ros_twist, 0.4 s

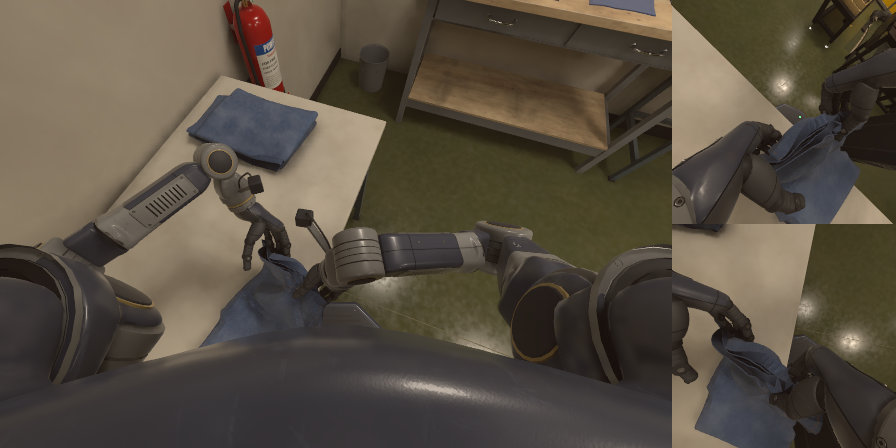R 179 71 983, -42 65 -64, 55 -38 -75, 6, tips 20 33 125, 21 56 127, 6 53 127, -13 48 122, -28 49 110. L 247 159 977, -86 9 -50, -32 67 67, 77, tips 15 -2 125, 21 -96 124, 4 -92 126, -12 -93 122, -28 -94 108. Base. Head 0 66. Camera 92 1 1537, 41 0 -91, 0 -100 0

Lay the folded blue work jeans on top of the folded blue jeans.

right_twist: {linear: {x: 0.000, y: 0.000, z: 0.000}, angular: {x: 0.00, y: 0.00, z: 0.00}}
right_gripper: {position: 0.000}
right_thumb: {thumb_x: 0.000, thumb_y: 0.000, thumb_z: 0.000}
right_index: {index_x: 0.000, index_y: 0.000, index_z: 0.000}
right_middle: {middle_x: 0.000, middle_y: 0.000, middle_z: 0.000}
right_ring: {ring_x: 0.000, ring_y: 0.000, ring_z: 0.000}
right_little: {little_x: 0.000, little_y: 0.000, little_z: 0.000}
left_twist: {linear: {x: 0.023, y: -0.028, z: -0.040}, angular: {x: -0.39, y: 0.16, z: -0.25}}
left_gripper: {position: 0.074}
left_thumb: {thumb_x: 0.000, thumb_y: 0.000, thumb_z: 0.000}
left_index: {index_x: 0.000, index_y: 0.007, index_z: 0.002}
left_middle: {middle_x: 0.000, middle_y: 0.003, middle_z: 0.000}
left_ring: {ring_x: 0.000, ring_y: 0.000, ring_z: 0.000}
left_little: {little_x: 0.000, little_y: 0.000, little_z: 0.000}
cmd_vel: {linear: {x: 0.000, y: 0.000}, angular: {z: 0.000}}
head: {pan: 0.00, tilt: 0.00}
